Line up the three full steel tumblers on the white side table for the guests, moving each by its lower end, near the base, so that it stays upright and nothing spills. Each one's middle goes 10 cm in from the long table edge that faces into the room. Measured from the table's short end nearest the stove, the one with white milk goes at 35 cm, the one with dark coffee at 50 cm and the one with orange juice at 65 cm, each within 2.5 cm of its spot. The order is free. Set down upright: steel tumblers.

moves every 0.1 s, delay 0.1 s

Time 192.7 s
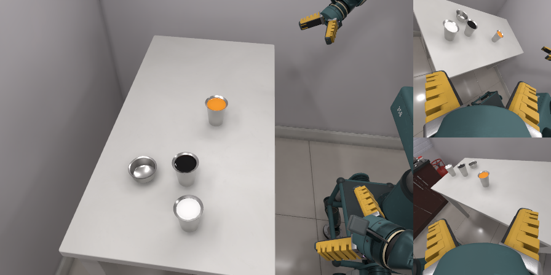C548 R589648500427551454451509587087e659550499 L560639324460556573562458566087e634550310

hold
R496503497
R490507493500501500500
R479514487501503501500
R469522480501504501500
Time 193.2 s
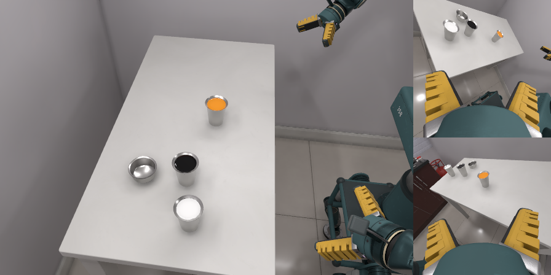C548 R582652496426550456454508588087e655552500 L561639324460556573562458566087e634549310

R463526475501504501500
R461527473501504502500
R461527473502505502500
R461527473502505501500
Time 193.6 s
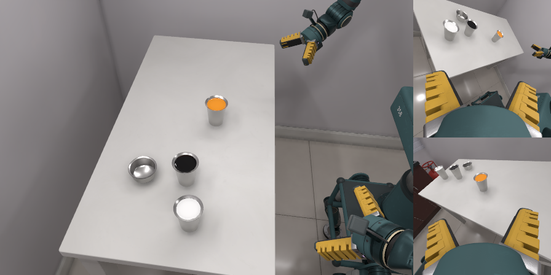C548 R567663486422549461458506591087e640562503 L561639324460556573562458566087e634549310

R461528473502505501500
R461528474502505502500
R460528474502505502500
R459528474502505501500
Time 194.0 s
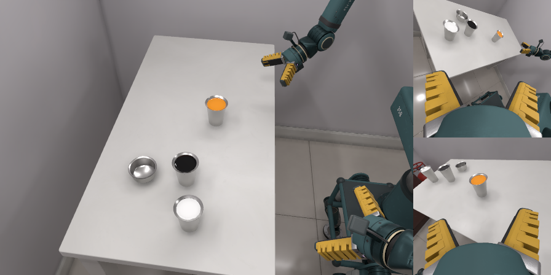C548 R550675475419549467464503593087e623574499 L561639324460556572562458567087e634549310

R460527475502505501500
R460527476502504502500
R466523480501504502500
R474517485501503501500
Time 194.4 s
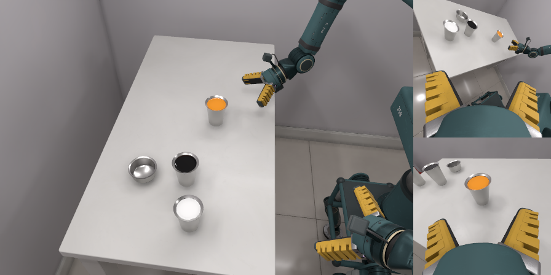C548 R534686465416548473470501595087e608587491 L560639324460556572562458567087e634549310

R484510491
R492505496501501500500
R496502499
R499501500500501500500
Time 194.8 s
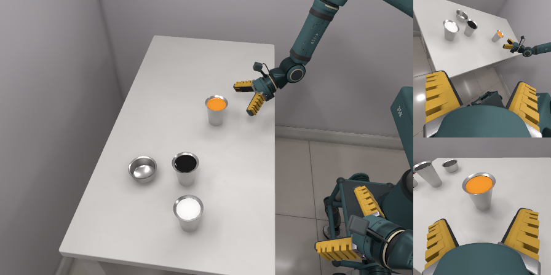C548 R529689462416548475472500596087e605590487 L560639324460556573562458566087e634549310

hold
R500500500
hold
R496502499
R491506497
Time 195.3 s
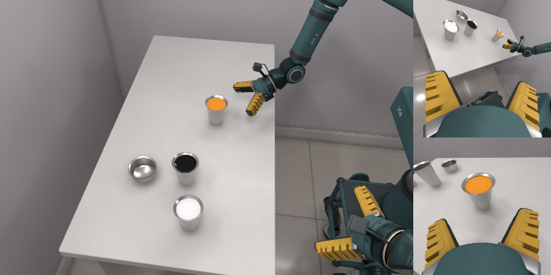C548 R528690462416548476472500596087e605590487 L561639324460556573562458566087e634550310

R481513494
R471520491500500500486
R467524490
R467524490500500500475
